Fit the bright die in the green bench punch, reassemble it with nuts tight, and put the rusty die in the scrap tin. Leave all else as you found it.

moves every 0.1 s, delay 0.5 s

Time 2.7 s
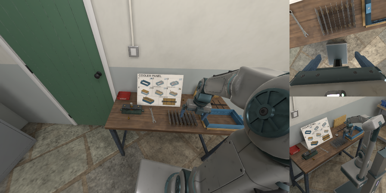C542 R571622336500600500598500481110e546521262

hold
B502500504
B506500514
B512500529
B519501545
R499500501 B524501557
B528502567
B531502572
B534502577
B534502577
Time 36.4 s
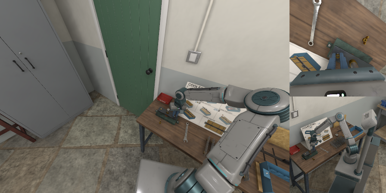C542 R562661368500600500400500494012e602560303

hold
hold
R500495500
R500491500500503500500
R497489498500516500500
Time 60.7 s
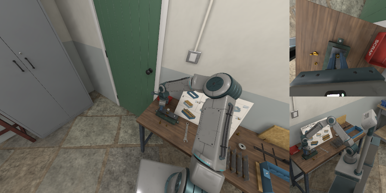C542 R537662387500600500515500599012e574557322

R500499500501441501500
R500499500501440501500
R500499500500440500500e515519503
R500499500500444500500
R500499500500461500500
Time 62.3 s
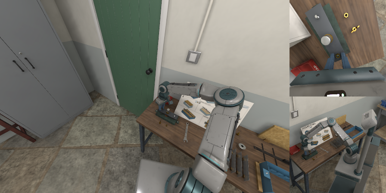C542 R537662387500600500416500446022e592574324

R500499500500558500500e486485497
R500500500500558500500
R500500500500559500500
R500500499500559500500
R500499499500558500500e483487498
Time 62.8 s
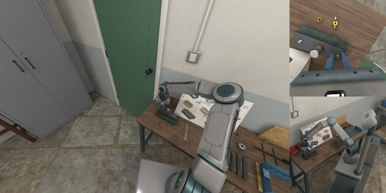C542 R537662387500600500401500516022e587568324

R500500500500558500500
R500500500499559500500
R500500500499559500500
R500499500500559500500e481489498
R500500500500558499500
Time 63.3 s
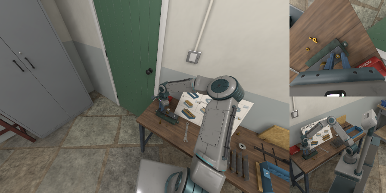C542 R537662387500600500475500597022e578560322

R500500500500558500500
R500500500500559500500
R500499500500559500500
R500500500500558500500e482494499
R500500500500558500500
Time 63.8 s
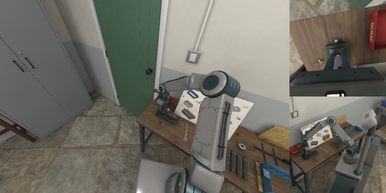C542 R537662387500600500564500577022e569553321

R501500499499559500500
R500499500500559500500
R500500500500558500500
R500500500500558500500
R500500500500558500500e483498499
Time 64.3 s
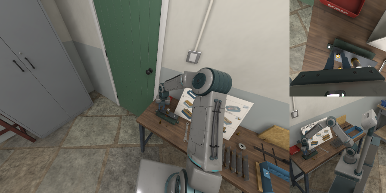C542 R537662387500600500596500473022e558549320

R500500500500559500500
R500500500500559500500
R500500500500558500500
R500500500500558500500
R500500500500555500478
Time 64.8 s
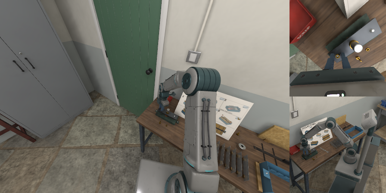C542 R537662387500600500525500403022e547547319

R500500500500535499500e490501499
R500500500500514499500
R500500500500502500500
R500500500500496500500
R500500500500476500500
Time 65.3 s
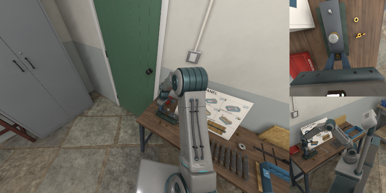C542 R537662387500600500436500423022e538547319

R500500500500454500500
R500500500500443500500
R500499500500441500500
R500499500500441501500
R500499500500441501500
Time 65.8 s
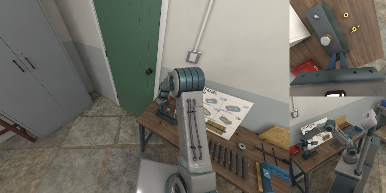C542 R537662387500600500418500443012e535547319

R500499500500441500500e522502502
R500499500500441500500
R500499500500441500500
R500499500500441500500
R500499500500441500500
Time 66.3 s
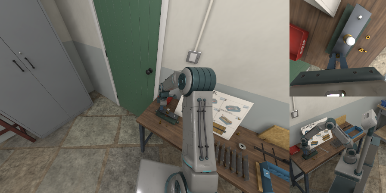C542 R537662387500600500505500400012e544547319

R500499500500441500500
R500499500500441500500e523507502
R500499500500441500500
R500499500500441501500
R500499500500440500500
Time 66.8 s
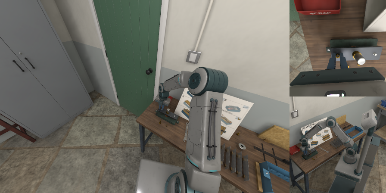C542 R537662387500600500589500455012e554548320

R500499500500440500500
R500499500500441500500
R500499500500441500500e522513502
R500499500500441500500
R500499500500441501500
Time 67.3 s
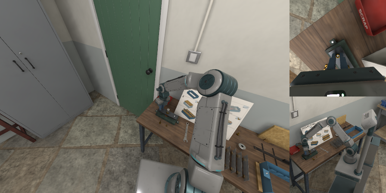C542 R537662387500600500583500556012e565552321

R500499500500441501500
R500498500500441500500
R500498500500441500500e519516502
R500498500500441501500
R500498500500441501500
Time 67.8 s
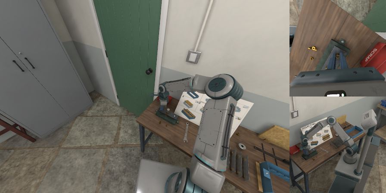C542 R537661387501600500491500600012e575557322

R500498500501441500500
R500498500501441500500e515517502
R500498500500441500500
R500498500500444501500
R500496500500464501500
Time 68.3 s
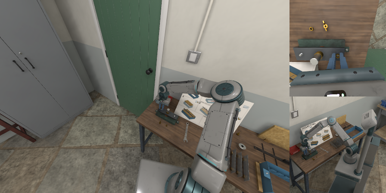C542 R537661387500600500409500541012e585565323

R500496500500486500500
hold
hold
hold
R500496499
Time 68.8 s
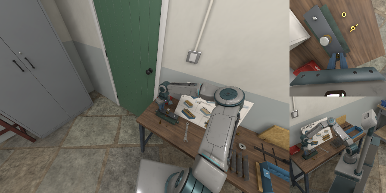C542 R537661387500600500417500445012e592574324

R498491498500502500500
R492488490500515500500
R484490482500530500500e492481493
R475498473500542500500e486478494
R472508469499549500500
R474521471499553500500
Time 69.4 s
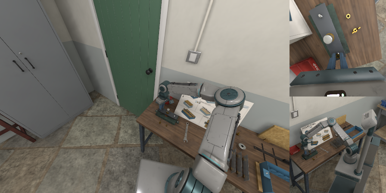C542 R537660387500600500419500441012e592574324

R480531478500553500500
R489535487500548500500
R496532495500539500500e486504510
R500525499500524500500
R501518500
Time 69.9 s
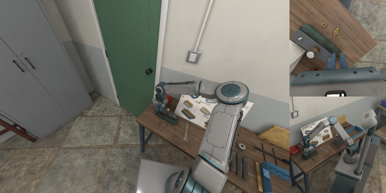C542 R528658377500600500400500492012e586564321

R500511500
R500507500
R500503500
hold
hold
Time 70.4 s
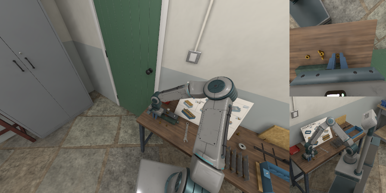C542 R522672371500600500420500560012e577563325

R500500500500500500514
hold
hold
hold
hold
hold
